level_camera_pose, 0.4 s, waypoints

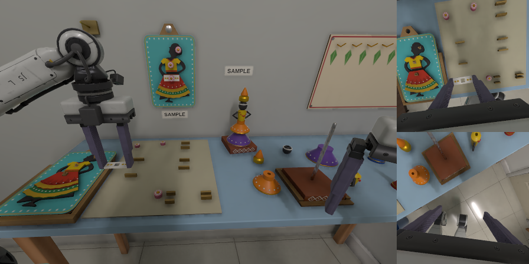R 294 239 152, 0 100 0, 81 0 -59, 128. L -212 247 327, 1 100 0, 100 -1 4, 58. Base. Head 36 26. Camera 334, 0 44 90, 100 0 0
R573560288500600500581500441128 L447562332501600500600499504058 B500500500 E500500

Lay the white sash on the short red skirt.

L411562337500600500600500504053
